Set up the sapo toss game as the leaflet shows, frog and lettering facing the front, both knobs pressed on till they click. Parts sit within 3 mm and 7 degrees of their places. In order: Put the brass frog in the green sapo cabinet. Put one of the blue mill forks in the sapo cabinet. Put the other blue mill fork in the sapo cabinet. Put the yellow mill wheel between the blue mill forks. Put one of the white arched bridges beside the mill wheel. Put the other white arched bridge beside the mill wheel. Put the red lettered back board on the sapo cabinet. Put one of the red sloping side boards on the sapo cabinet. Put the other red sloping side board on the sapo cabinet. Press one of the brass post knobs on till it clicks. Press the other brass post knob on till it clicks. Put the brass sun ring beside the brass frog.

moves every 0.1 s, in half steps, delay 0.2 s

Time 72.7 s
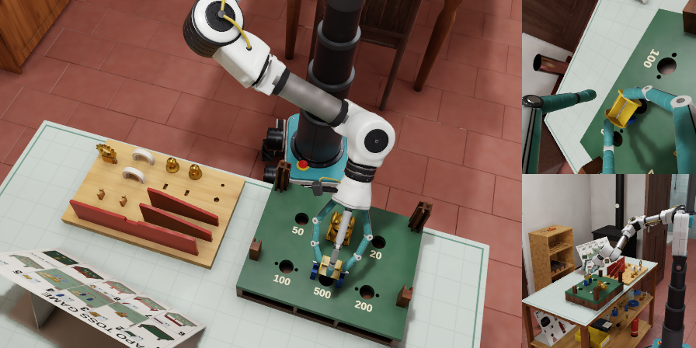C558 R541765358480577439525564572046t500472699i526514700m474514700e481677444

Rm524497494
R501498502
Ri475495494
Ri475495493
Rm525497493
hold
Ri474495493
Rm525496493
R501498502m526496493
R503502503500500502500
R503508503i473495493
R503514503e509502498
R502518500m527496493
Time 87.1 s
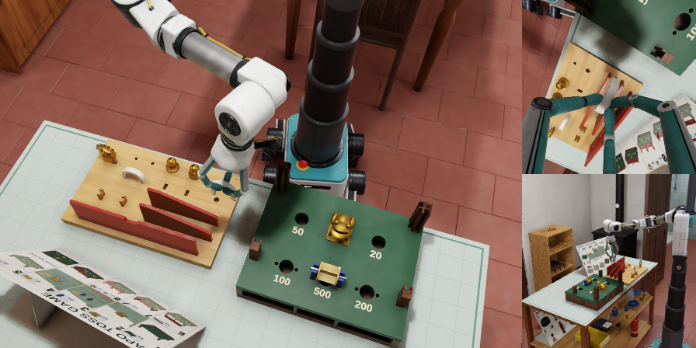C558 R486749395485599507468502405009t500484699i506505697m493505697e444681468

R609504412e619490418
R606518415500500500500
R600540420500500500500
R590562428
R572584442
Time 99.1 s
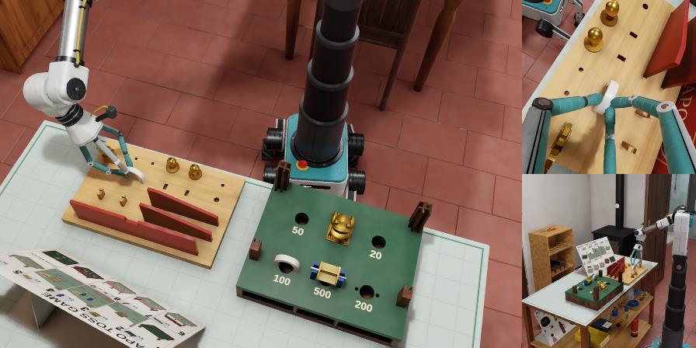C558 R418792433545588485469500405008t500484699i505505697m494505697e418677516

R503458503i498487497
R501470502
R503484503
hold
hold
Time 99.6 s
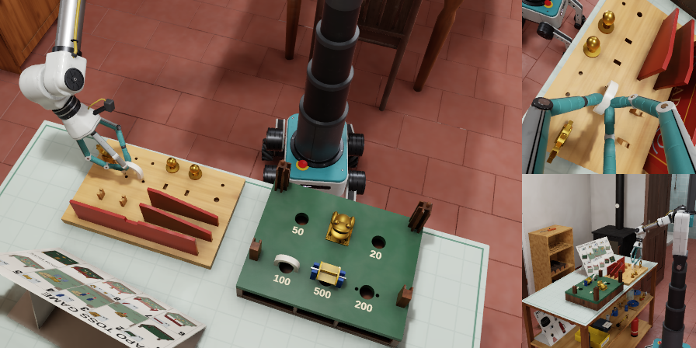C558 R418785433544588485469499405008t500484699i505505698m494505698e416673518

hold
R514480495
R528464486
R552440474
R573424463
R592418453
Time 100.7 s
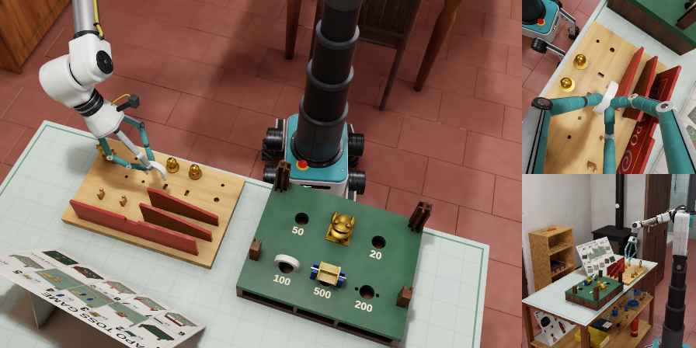C558 R439768421545588485469500405008t500483699i505505698m494505698e415668518

R624448434
R624450434500500498500
R624452432
R624456432
R626458432499500498500
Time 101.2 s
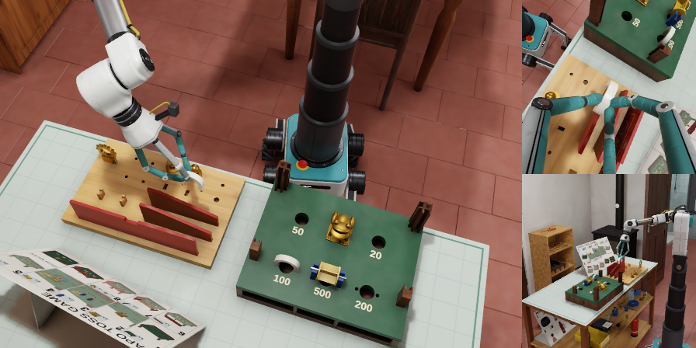C558 R463757408546588486470500405008t500483699i505505698m494505698e418672509

R626462432499500498500
R626464432e548530415
R628468431e553526410
R628472431
R628476431
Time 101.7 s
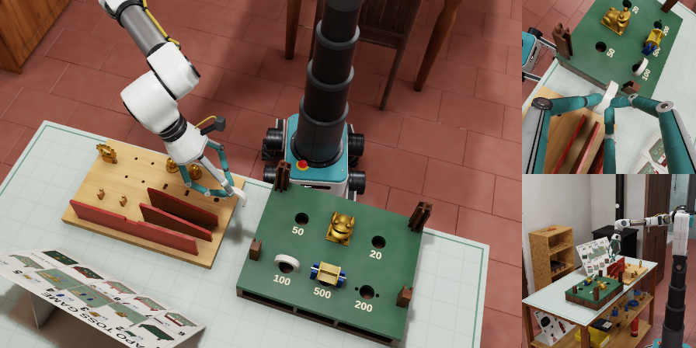C558 R488750394547587486470501405008t500483699i505505698m494505698e426680493

R628478431500500498500
R628482431
R628486431
R628492431
R628500431498500500500
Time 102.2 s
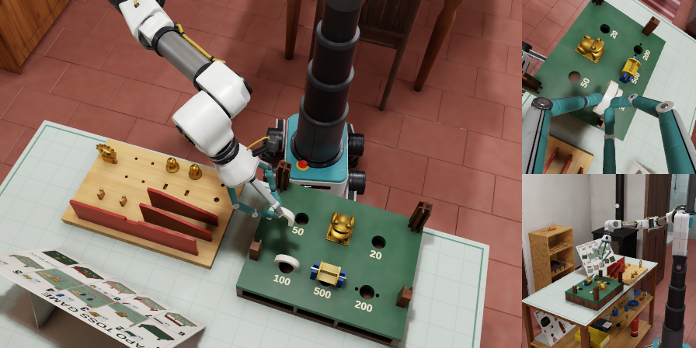C558 R513746379548587487470502405008t500483699i505505698m494505698e440685475

R628508431e602506420
R628520433499500498500
R624530434
R616548438
R609564443498500500500
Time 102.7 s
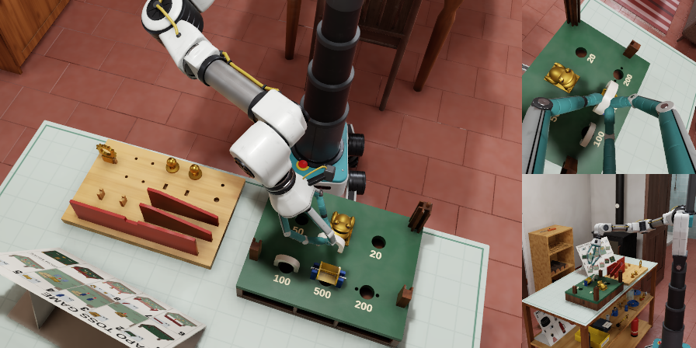C558 R539748365548587487471502404008t500483699i505505698m494505698e460687458

R592584453
R573598463
R549596477
R532582487
R516556494
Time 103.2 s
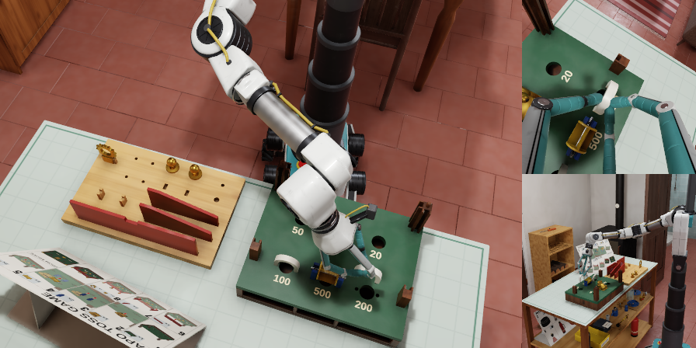C558 R558764354549586488471503404008t500483699i505505698m494505698e484691448

R509536498
R503520503
hold
R501500502500500500500
hold
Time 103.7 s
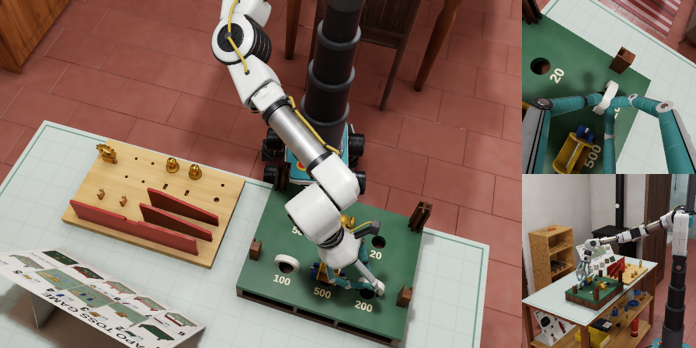C558 R561774352549586487471502404008t500483699i505505698m494505698e494694447

R501496502
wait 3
R501498504
hold
hold
R501496504
hold
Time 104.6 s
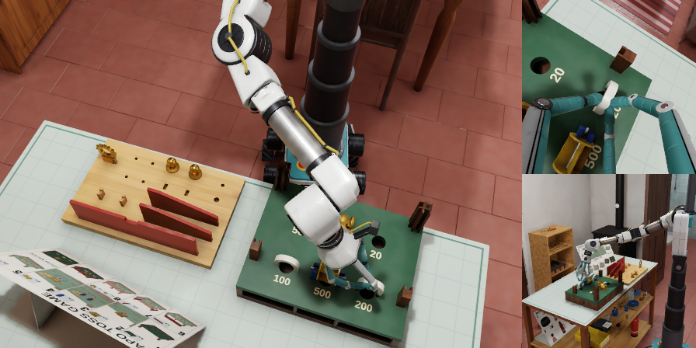C558 R561775353549586487471502404008t500483699i505505698m494505698e494694448

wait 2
R501498502
R501502502500498500500
R502506500
R502510500
R501512502
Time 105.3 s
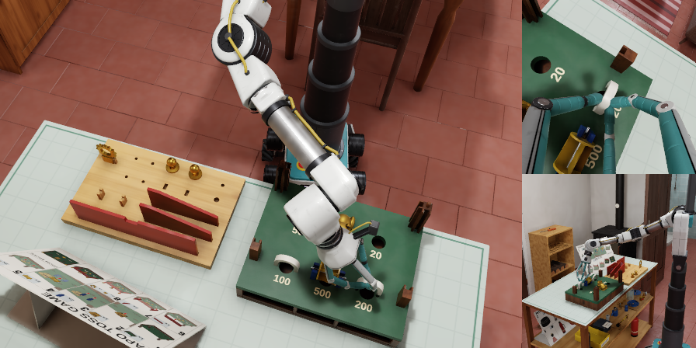C558 R561775353549586487471502404008t500483699i505505698m494505698e494694448

R503514505
R501514504
R501514504
R501508502
R501504502
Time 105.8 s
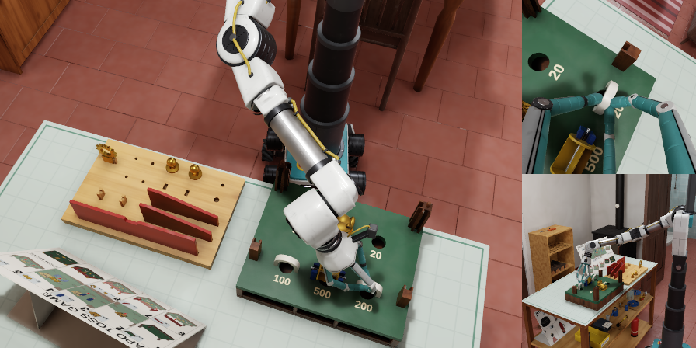C558 R561778353549586488472502404008t500483699i505505698m494505698e496694447

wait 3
Rt500510497i500494499m501494499
Rt500501500i500500501m500500501
Rt500499500i501500500m499500500
Rt500499500i502500500m498500500
Rt500498499i503500499m497500499
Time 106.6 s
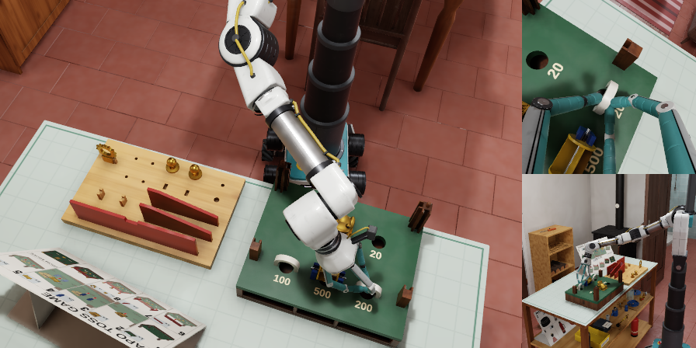C558 R561779352549586488472502404010t500482700i505506698m493506698e497695447

Rt500498500i503501500m497501500
Rt500494500i511505501m490505501
Rt500496500
Rt500499500i508503501m493503501
Rt500502500m497501501
hold
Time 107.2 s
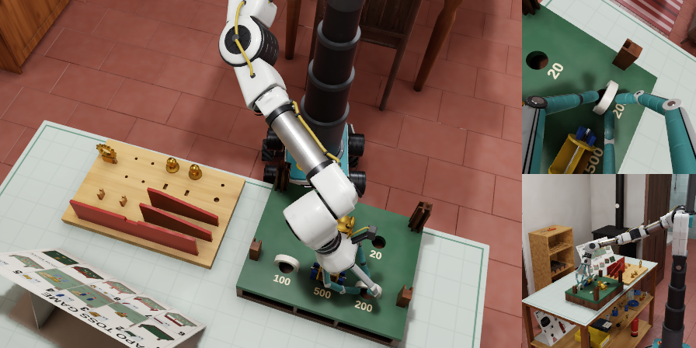C558 R561779352549586488472502404029t500476700i516510699m484510699e497695447

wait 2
R497480505e484490496
R488462507t500502500i499500500m501499500
R472440514t500505499i495497499m506497499
R454432519501500502500t500502500i499500500m501500500
R427432527501500504500
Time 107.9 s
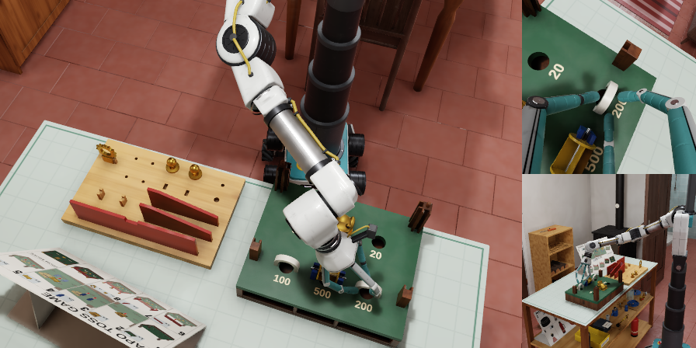C558 R560777353549586487472502404030t500478700i518511699m481511699e495694447

R405436532503500505500i502501501
R387448538502500507500t500499500m499500500
R378458542502500507500e399484535
R374470543502500509500e402480537
R372476542504500509500
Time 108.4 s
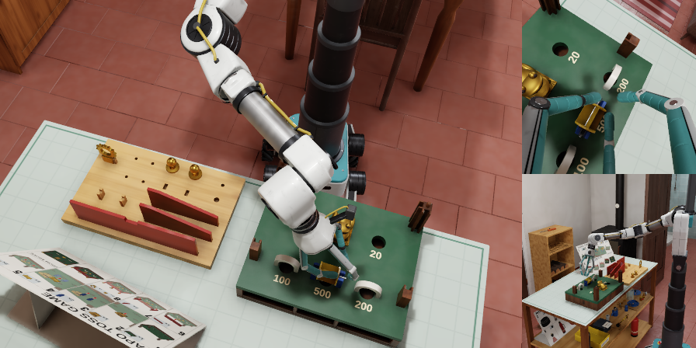C558 R545765357547588488471502404028t500480699i517510699m483510699e476692452

R370482542504500509500
R370486542504500509500
R370490544504500509500
R370492544502500509500
R370494544502500509500
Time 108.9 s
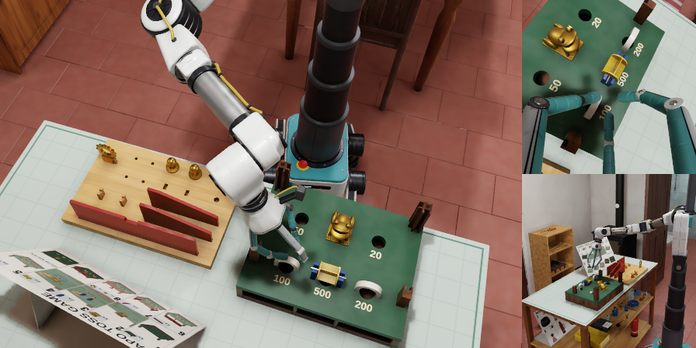C558 R518761365541590489471502404028t500479699i518510699m482510699e457688460

R370498544502500509500e437478546
R370500544504500509500
R368502541504500509500
R368506541504500509500
R370508544501500511500
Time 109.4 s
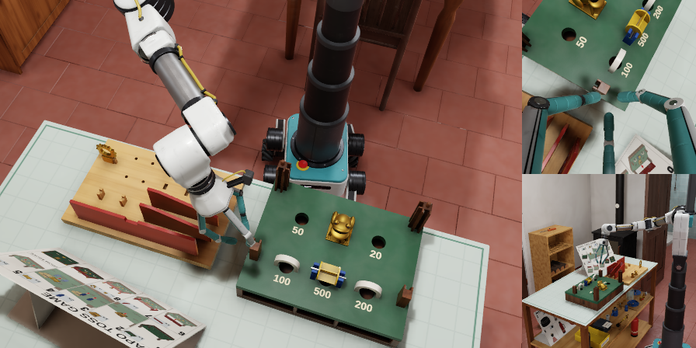C558 R491761374536593490470501405028t500479699i518510699m482510699e443685470

R370510542501500511500
R370512542501500511500
R370516542502502509500
R372520542502502509500e473486533
R372524542502502509500e477486525
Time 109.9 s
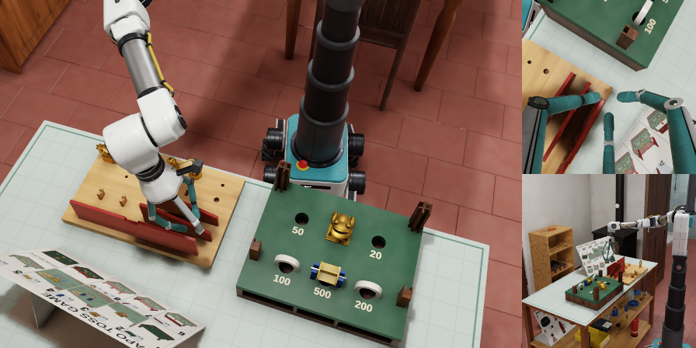C558 R464763381530595491470501405028t500479699i518510699m482510699e434682479

R374530541501500511500
R385542539502500509500
R397552534502500509500
R421554528
R445548521
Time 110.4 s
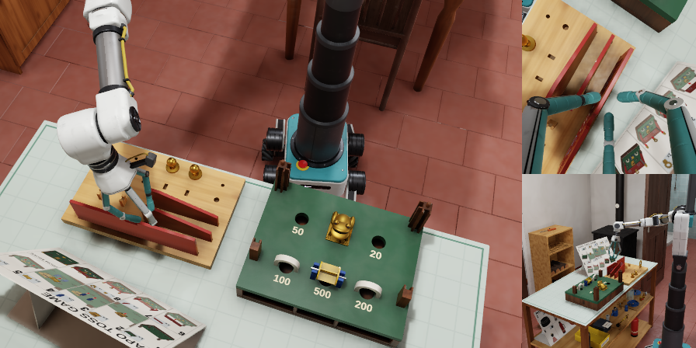C558 R438769389524597492469500405028t500479699i518510699m482510699e430680485

R470530513501500504500
hold
hold
hold
hold
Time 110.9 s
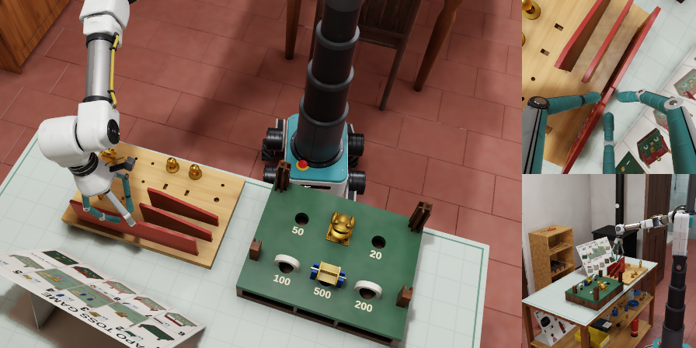C558 R426778393522597494469500405028t500479699i518510699m482510699e431682485

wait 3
R504496501
hold
hold
R506506501498500500500
R508518500
R510530500498502500500
R512536501t500503500i498499500m502499500
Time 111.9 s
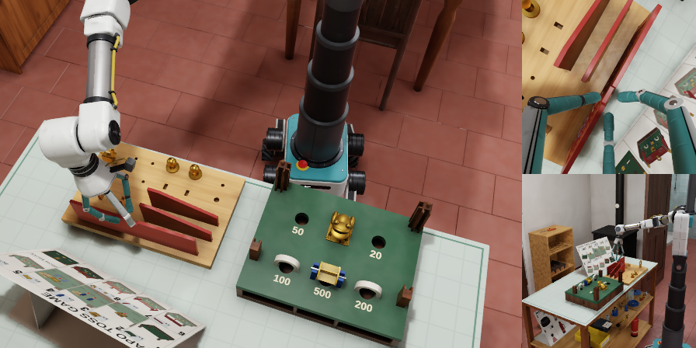C558 R426778393521598493469500405028t500479699i518510699m482510699e431682485

R510538500t500505500i496497500m504498500
R508534500t500505500i496497500
R506522501t500505500i496497500m504498500
R506512501t500505500i496498500m504498500
Rt500505500i496498500m504498500
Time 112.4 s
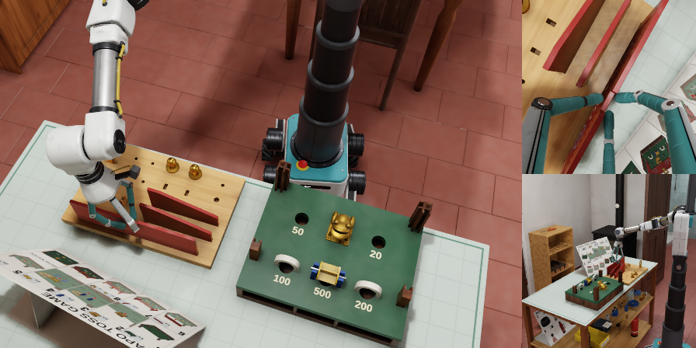C558 R427786392522597493469500405020t500484699i514508699m486508699e433686484

R503498503t500501500i496498500m504498500
Rt500499500i495497500m500499500
Ri495496500m499500500
Ri499499500
Rt500514495i488492494m514492494
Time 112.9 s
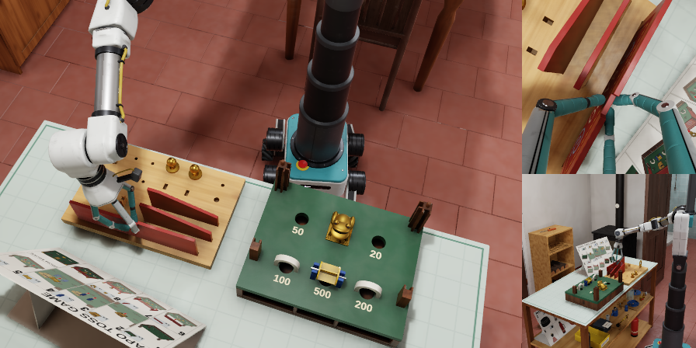C558 R428788392521597492469500405011t500487700i509506700m490506699e434687483

Rt500525489i474484485m529483486
Rt500532485i466477478m535478480
Ri466478478
Rt500529487
hold
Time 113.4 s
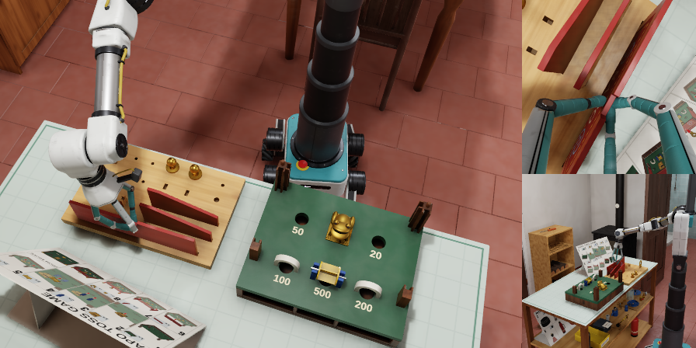C558 R428788392521597493469500405002t500490698i503505698m496505697e434687483

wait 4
R501494502
hold
hold
R503494503
hold
hold
R503486503
R503476503
R501464502
R501458502
R503456503
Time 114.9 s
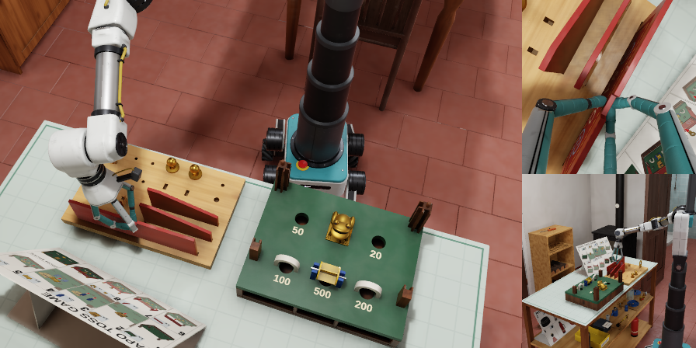C558 R428786392521597493469500405002t500490698i503505698m496505697e434686484

R503458503
R503468505i467478479
hold
hold
hold
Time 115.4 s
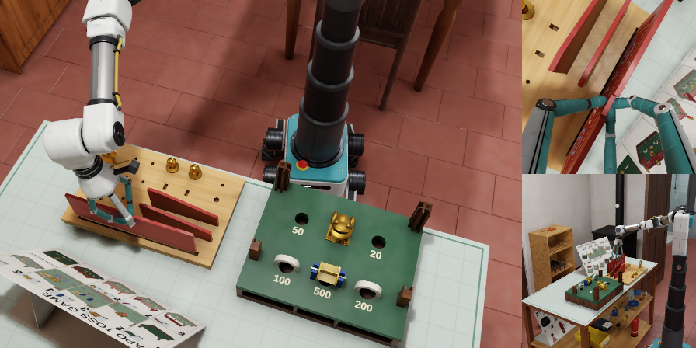C558 R428779392521597492468499405002t500490698i503505698m496505697e431683486

hold
R503474503e497488495
R508452502e491480502
R520418503e481466512
R535394507e475460518
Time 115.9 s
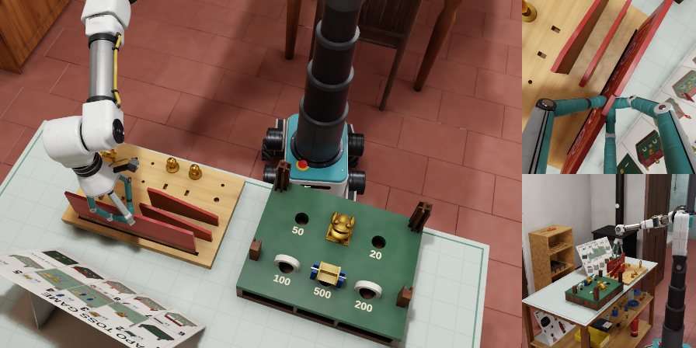C558 R428777392521597492469500405002t500490698i503505698m496505697e431683486

R553382509500496500500
R569384511500490500500
R576402511500478498500
R576420511500466498500
R574438510502456499500
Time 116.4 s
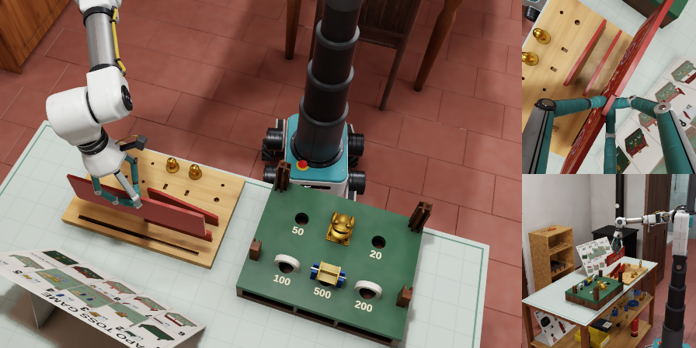C558 R436757393521597493471499404002t500490698i503505698m496505697e425675490

R570448507500450500500
R568458507500448500500
R564462508500448500500
R562468507500448498500
R562470507502450499500
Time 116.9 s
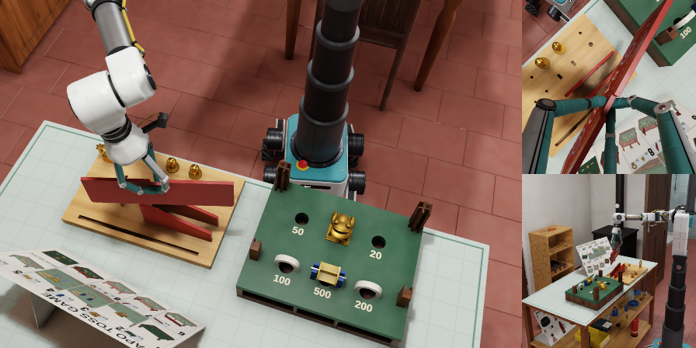C558 R450746395522597500502499400002t500490698i503505698m496505697e426672488

R560474507500450500500
R560474507500450500500
R558478508500448500500e518496467
R556478508500450500500e518494467
R558480506500450500500e521496466
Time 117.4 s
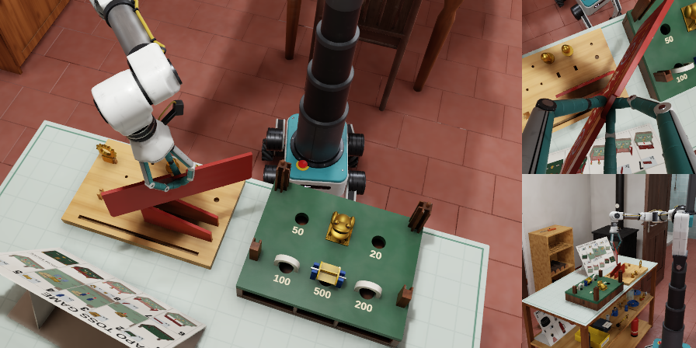C558 R462741397522597508536499407002t500490698i503505698m496505697e429672483

R558482508500450500500e520498468
R558484508500448500500
R556484508502448500500
R554486505500450500500
R556486506500450500500
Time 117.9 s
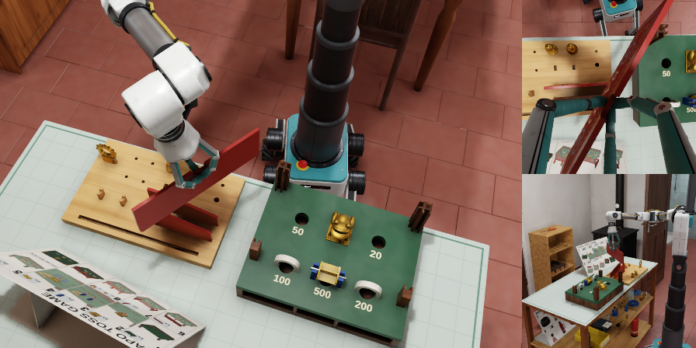C558 R472738398517597515567499425002t500490698i503505698m496505697e433671476

R556488508500450500500
R556488508500448500500
R556488508500448500500
R556488508500450500500
R556488508500450500500e522480470
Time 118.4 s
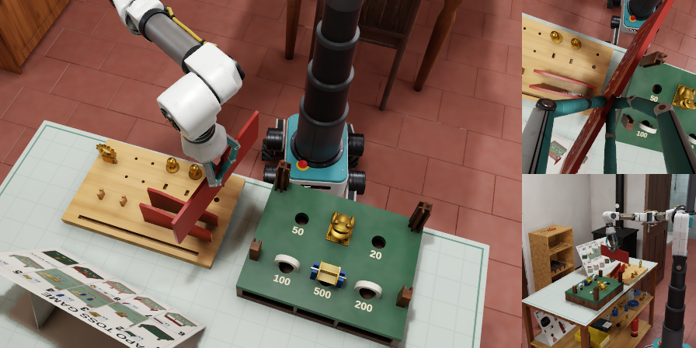C558 R483737399511597520589499454002t500490698i503505698m496505697e438672470

R556490508500450500500e520472470
R556490508500450500500
R556492508500450498500e524476469
R555492510500450500500e524474471
R555492510500448500500e526474469
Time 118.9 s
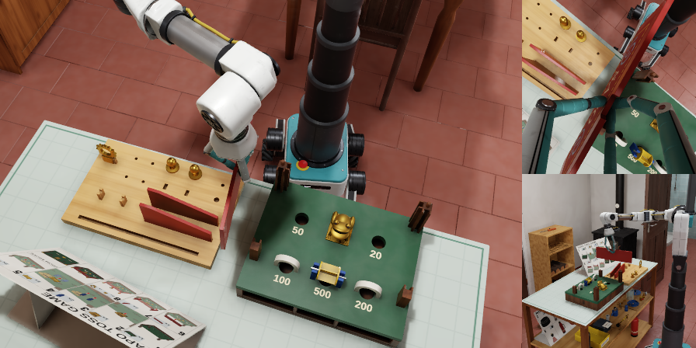C558 R493735401504597523599499487002t500490698i503505698m496505697e443669464

R557492510500448500500
R560492509500448498500e527484474
R559494511500450498500e528476472
R560494509500450500500e530478472
R559494511500450500500e534486471
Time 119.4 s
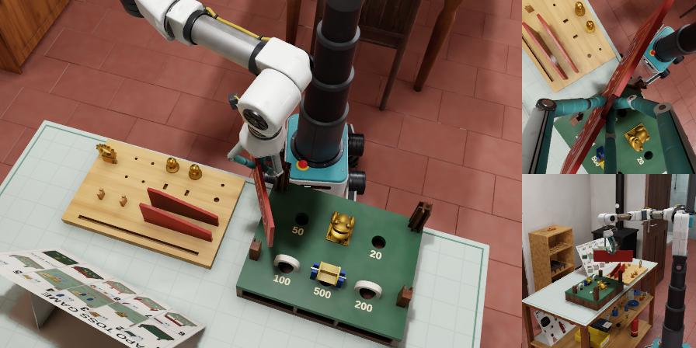C558 R503734402496597523597499523002t500490698i503505698m496505697e448665458

R559496511500450500500e533494475
R561496511500450500500e535490474
R563498512500450500500e536474472
R565496510500450500500e535472474
R565498510500450500500
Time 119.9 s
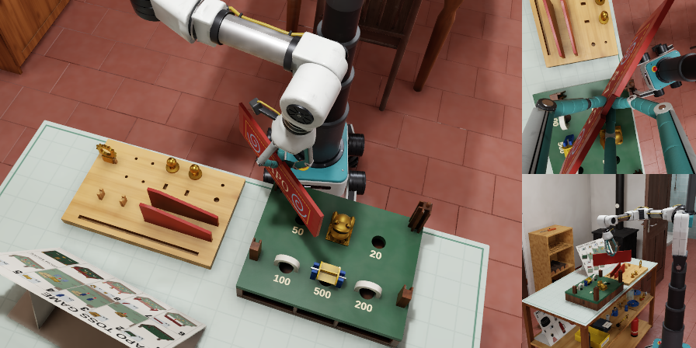C558 R514734403488597521584498555002t500490698i503505698m496505697e455662452

R569498513500448498500
R571502514500448498500
R575502514499448498500
R579504514498450500500
R587506515500452500500
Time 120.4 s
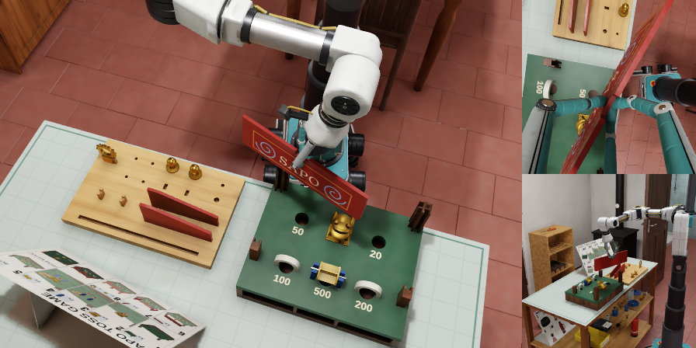C558 R527734405482597515559498581002t500490698i503505698m496505697e464658446

R595508515500458500500
R609516517500470500500
R617524517500482500500
R607530516e584518478
R585532513e565516485
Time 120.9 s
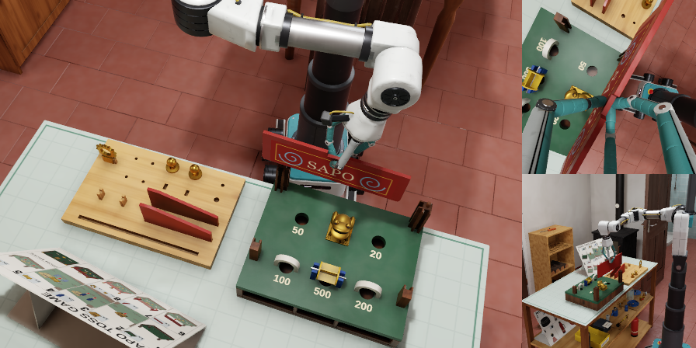C558 R545737407479597510533498594002t500490698i503505698m496505697e476660441

R551530509
R525524506
R509514504
R503506503
hold
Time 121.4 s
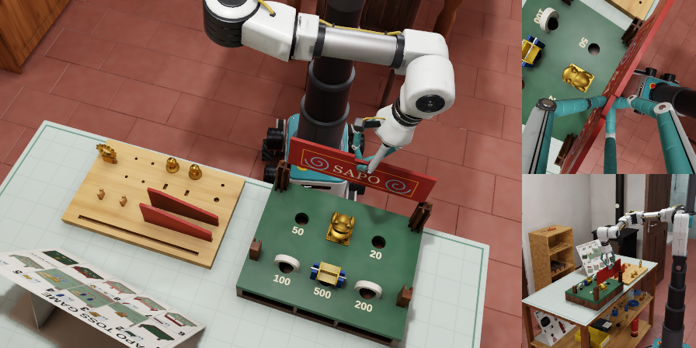C558 R558743409478597509531498595002t500490698i503505698m496505697e489663438

hold
hold
hold
R501498502
R501500502
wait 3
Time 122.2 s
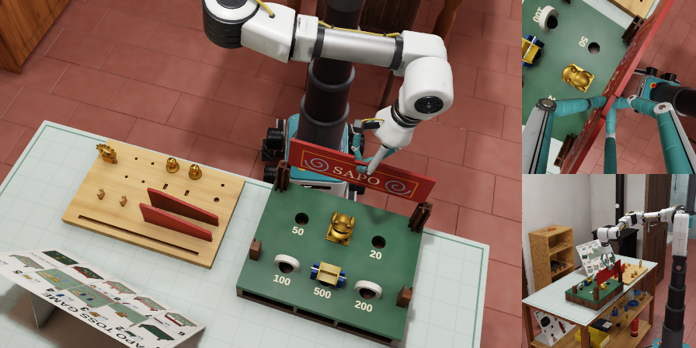C558 R558744409479597509531498595002t500490698i503505698m496505697e489664438

R504502501
R504506501498498501500
R504512501
R501514502
R501518502
R501522502
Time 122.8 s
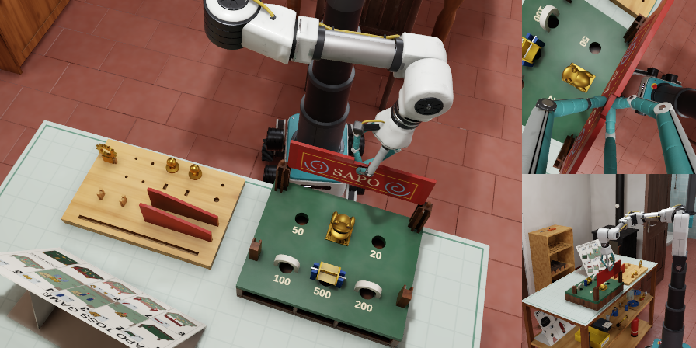C558 R558746409478597508531499595002t500490698i503505698m496505697e490665438

R502530500
R504538501
R503542503
R501546502
R501546502
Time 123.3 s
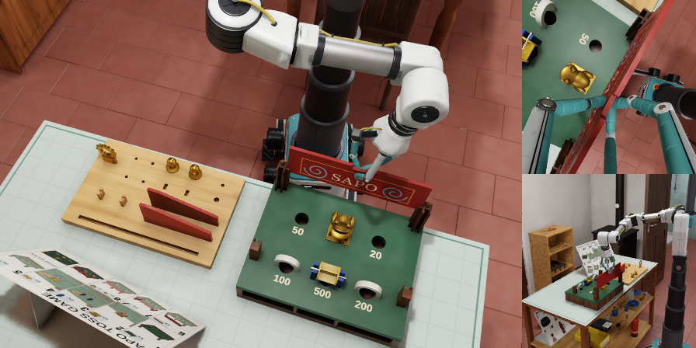C558 R558752409478597508531499595002t500490698i503505698m496505697e490668438

R501548502
R503546503
R503546503
R503546503
R502546500
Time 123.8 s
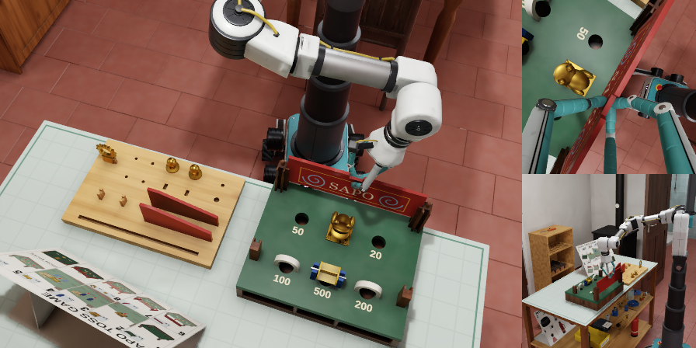C558 R558762409478597508531499595002t500490698i503505698m496505697e492673439

R501540502
R501532502
R501518502
hold
R501502502
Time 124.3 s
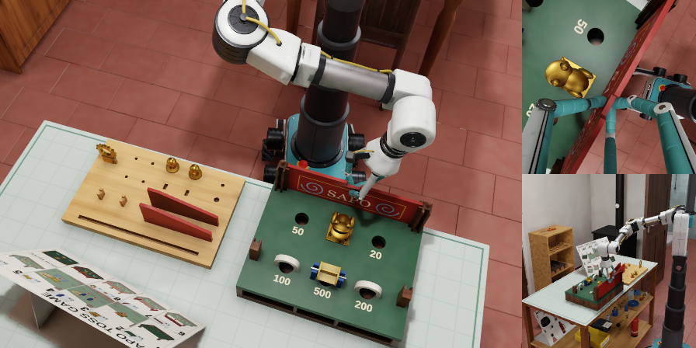C558 R558770409478597508531499595002t500490698i503505698m496505697e493678441

Rm532479481
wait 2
Rt500515494i482488491m517489492
Rt500499500i499500500m500500501
Ri501500500m499500500
Rt500499500i501501500m499501500
Rt500499499i501500499m499500499
Rt500498500i502501500m498501500
Rt500493500i510504500m492503500
Rt500493501i511504501m491503501
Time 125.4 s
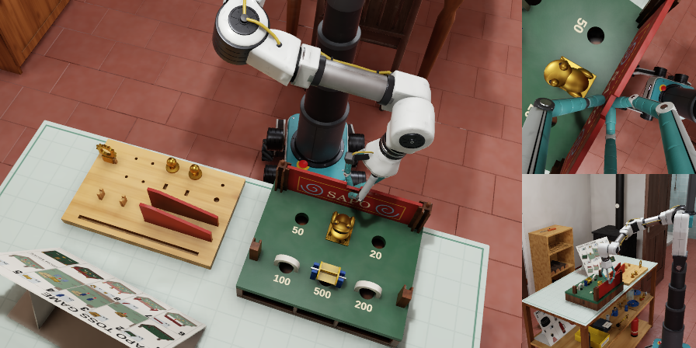C558 R558771409478597508530499595008t500487698i506507699m494507698e493679441

Rt500496501i508502500m493502501
Rt500500501i503500500
Rm498500501
hold
hold
R506480501
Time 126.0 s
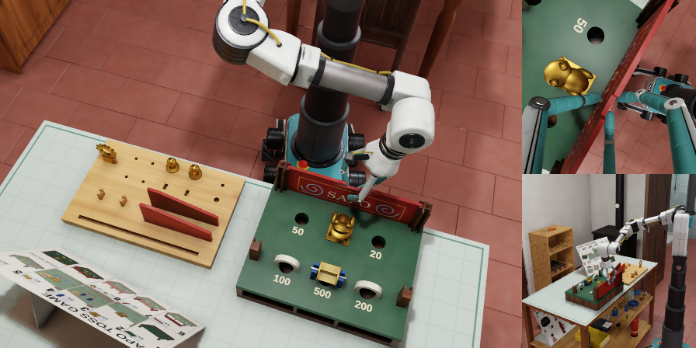C558 R558771409478597508531499595026t500481699i517510699m484509699e493679441

R508462500t500499500i501500500m499501500
R507442498e496466491
R495436497500500498500
R462438495499500496500
R425446494498500491500
R390460493495500486500
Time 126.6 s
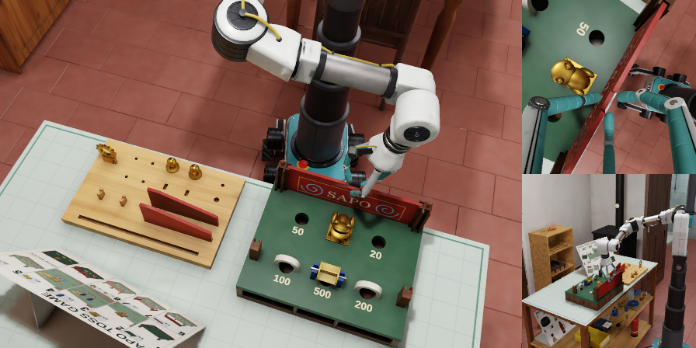C558 R559764408479597508530499595028t500480699i518510699m482510700e492675440

R370476494494500482500
R359488494493500480500
R357494493493500478500
R357500493493500478500e359488585
R357502493493500480500e368486593
